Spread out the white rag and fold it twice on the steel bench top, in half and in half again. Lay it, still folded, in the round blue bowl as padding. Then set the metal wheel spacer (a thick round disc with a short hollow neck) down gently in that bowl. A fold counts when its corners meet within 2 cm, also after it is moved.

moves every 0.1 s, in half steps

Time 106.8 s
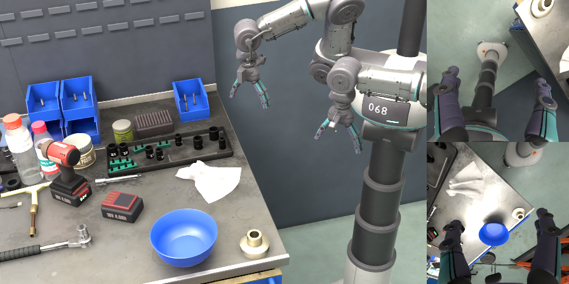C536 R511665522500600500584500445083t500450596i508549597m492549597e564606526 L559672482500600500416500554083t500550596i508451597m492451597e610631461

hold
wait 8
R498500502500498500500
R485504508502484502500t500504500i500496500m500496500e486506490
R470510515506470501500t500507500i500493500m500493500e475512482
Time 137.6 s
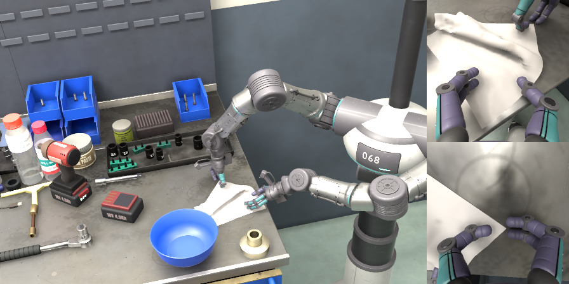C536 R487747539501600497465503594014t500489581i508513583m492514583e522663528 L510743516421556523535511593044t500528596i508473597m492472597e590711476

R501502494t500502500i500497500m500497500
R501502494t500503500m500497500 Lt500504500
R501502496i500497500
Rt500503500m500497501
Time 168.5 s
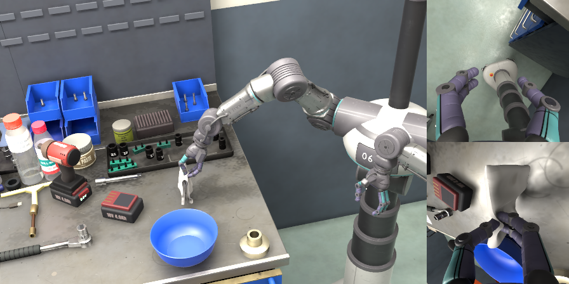C536 R466720520455589490587546518000t500497593i508505596m492505596e534654525 L578713473477597488441495580045t500529596i508473597m492472597e630685445

hold
hold
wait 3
R517508505497500517500
R536520511493500532500
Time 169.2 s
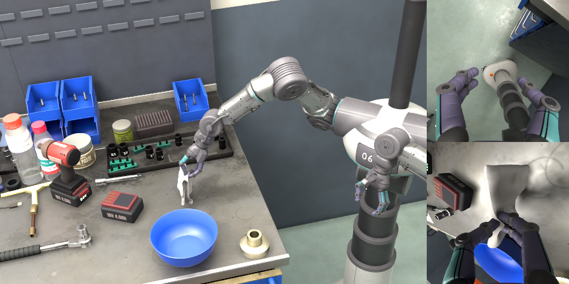C536 R466720520453588490586548518000t500497593i508505596m492505596e535652526 L578713473477597488441495580045t500529596i508473597m492472597e630685445

R549526517493500532500
R553530514496500525500
R550532510499500516500
R548534511
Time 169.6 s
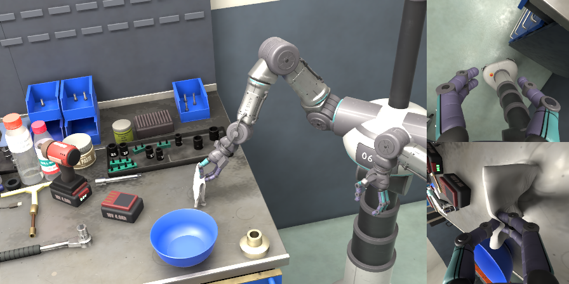C536 R478727522436575486574566516000t500497593i508505596m492505596e531648547 L578713473477597488441495580045t500529596i508473597m492472597e630685445

R544536509500500498500
R540536510501500492500
R538536510504500485500
R536534509503500481500
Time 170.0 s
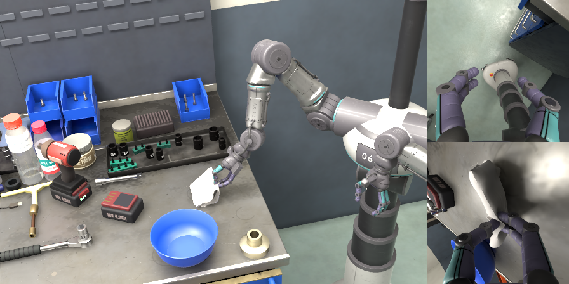C536 R487735524440579487577562517000t500497593i508505596m492505596e527651551 L578713473477597488441495580045t500529596i508473597m492472597e630685445

R532532507505500479500
R528528508505500479500
R517516503504500487500
R506506501
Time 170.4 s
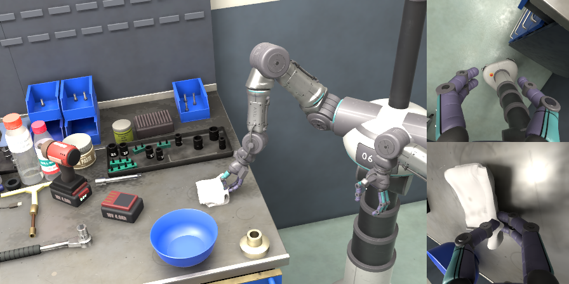C536 R493741526451586489584550518000t500497593i508505596m492505596e526652548 L578713473477597488441495580045t500529596i508473597m492472597e630685445

hold
hold
hold
R500500500 L500496500
Re491498497 L500490500e498494500
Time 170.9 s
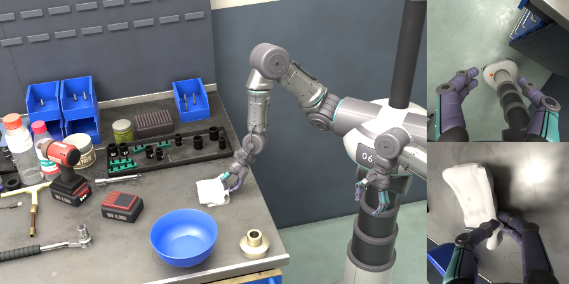C536 R493741526451586490584550519000t500497593i508505596m492505596e526652548 L578713473477597488441495580045t500529596i508473597m492472597e630685445

Re482496499 L500482500e498486498
Re474498502 L500476500e500476500
Re472500504 L502472500e500470500
R500502500e470500505 L502466500e500466500
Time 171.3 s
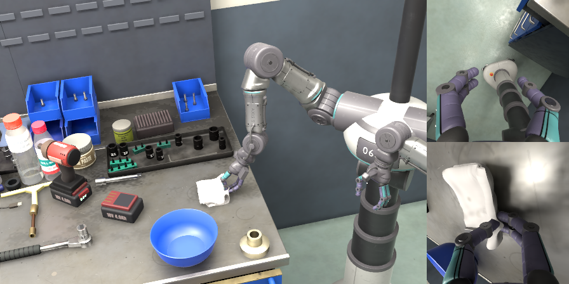C536 R493741526451586490584550519000t500497593i508505596m492505596e521652548 L578708473477597488441495580045t500529596i508473597m492472597e630680445

Re470500503 L500462500e498462500
R500500500500500498500e472500502 L500460502e498460500
Re474500502 L500460502e498460500
Re474500500 L500460500e498460500
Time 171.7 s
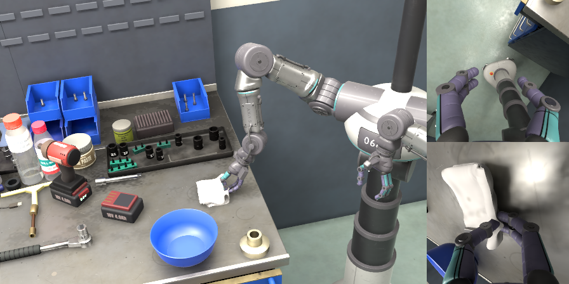C536 R493741526451587490585550518000t500497593i508505596m492505596e515651549 L578700473477597488441495580045t500529596i508473597m492472597e630672445

Re475500498 L500460500e500460500
Re479500497 L500464500e500462500
Re484500499 L502468500e500468500
Re488500500 L502472500e500474500
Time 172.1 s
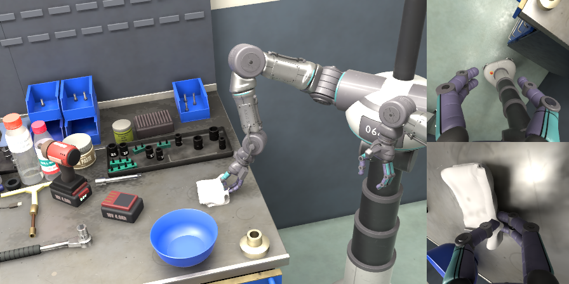C536 R493741526452587490585550518000t500497593i508505596m492505596e510651548 L578693473477597488441495580045t500529596i508473597m492472597e630664445

R500498500e492500499 L500478500e498478500
L500486500
R502498500 L500492500
hold
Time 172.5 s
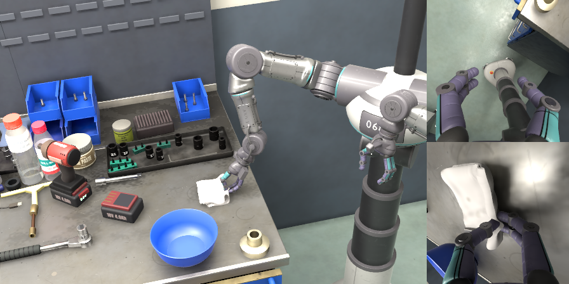C536 R493741526452587490585550518000t500497593i508505596m492505596e509652548 L578689473477597488441495580045t500529596i508473597m492472597e630661445

hold
hold
R506500499498504514500
R512502498498506527500
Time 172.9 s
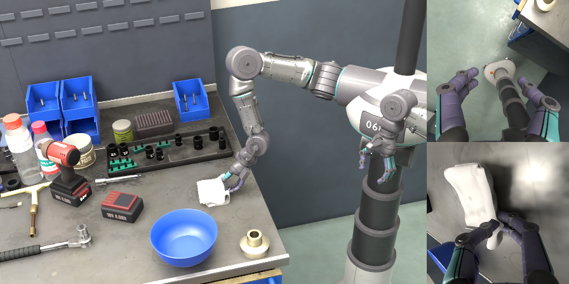C536 R494741525445583490581556517000t500497593i508505596m492505596e509653548 L578688473477597488441495580045t500529596i508473597m492472597e630661445

R514504498499506531500
R514502498497506533500
R516502498497508533500
R515504496497508531500
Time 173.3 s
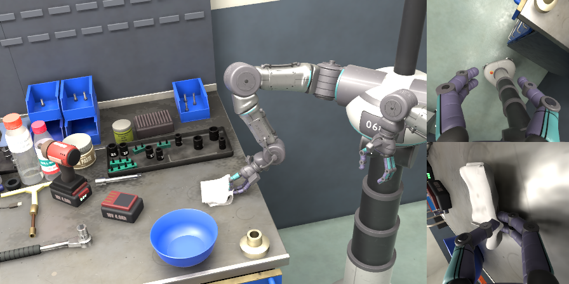C536 R497742525427568492567573512000t500496593i508505596m492505596e507661542 L578688473477597488441495580045t500529596i508473597m492472597e630661445

R514504496499506531500
R514502498499506531500t500512493
R510500498499504520500
hold
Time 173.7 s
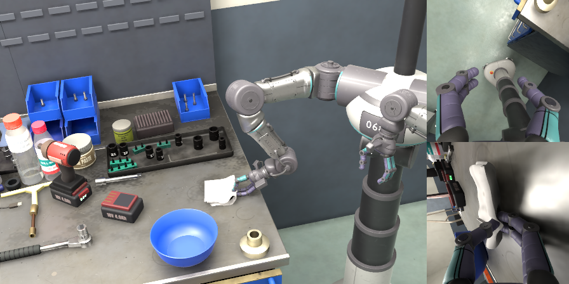C536 R499742524416554495553584509000t500497593i508505596m492505596e508670534 L578688473477597488441495580045t500529596i508473597m492472597e630661445

hold
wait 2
R498498500t500508496i500492496m500492496
R498496500t500501500i500499499m500499499e503494493
R498496500t500494502i500504501m500503501
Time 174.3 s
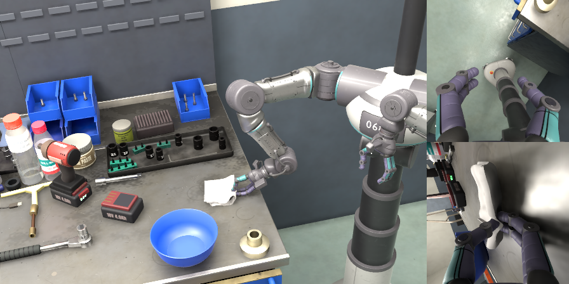C536 R498742524416554495553584509000t500496594i508505596m492505596e509670533 L578688473477597488441495580045t500529596i508473597m492472597e630660445

Rt500490502i500507501m500507501
R498498500t500493502i500505501m500505501
R498496500t500494501i500505500m500506500
R500494500t500496500i500504500m500506500
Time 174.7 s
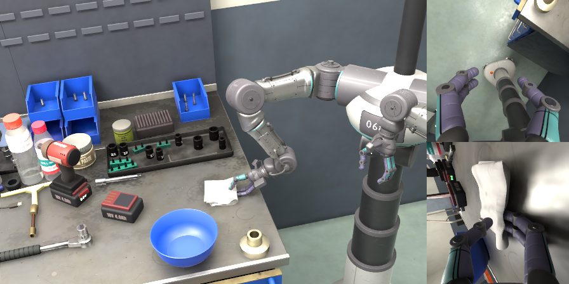C536 R498741524416554495553584509011t500488596i508510597m492510597e509669533 L578688473477597488441495580045t500529596i508473597m492472597e630660445

R514482500t500497500m500504500
R527468502499498496500e507474491
R518464501501498484500e508446501
R504466499504500473500
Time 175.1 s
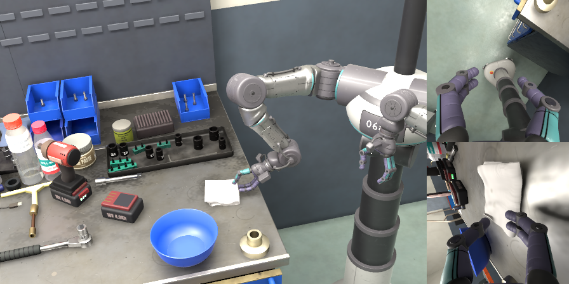C536 R502736524419558494558581510018t500485596i508514597m492514597e509662533 L578688473477597488441495580045t500529596i508473597m492472597e630660445

R492474499505500467500
R486482500505498465500
R482486499502498463500
R479486497502498463500
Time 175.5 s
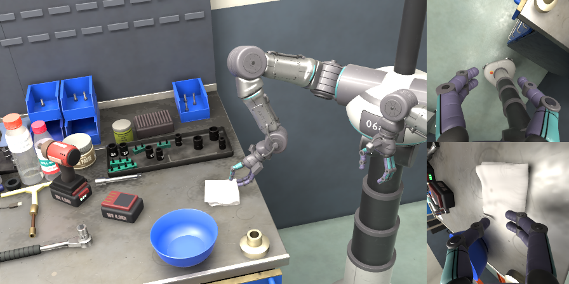C536 R499732524437577495576563513018t500485596i508514597m492514597e511648543 L578688473477597488441495580045t500529596i508473597m492472597e630660445

R479488497504498463500
R479488497504500463500
R481488497504500463500
R482492501504500463500
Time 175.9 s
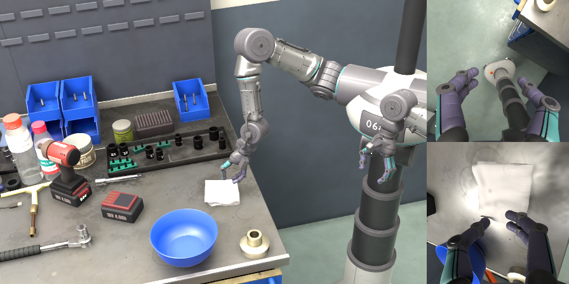C536 R495729524460592498591540514018t500485596i508514597m492514597e517638544 L578688473477597488441495580045t500529596i508473597m492472597e630660445

R485496506505504467500
R483492493499504478500e583514335
R482488478493502483500
R486490488496506476500t500496500i500504500m500503500
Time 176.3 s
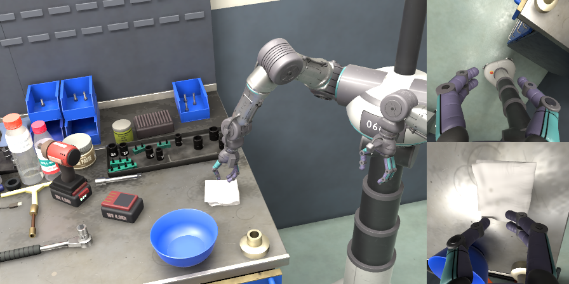C536 R491728522478597498597522513018t500485596i508514597m492514597e530639517 L578688473477597488441495580045t500529596i508473597m492472597e630660445

R481492497500514472500t500494500i500506500m500506500
R477494497502522473500
R479496495501528478500
R481498497500534486500
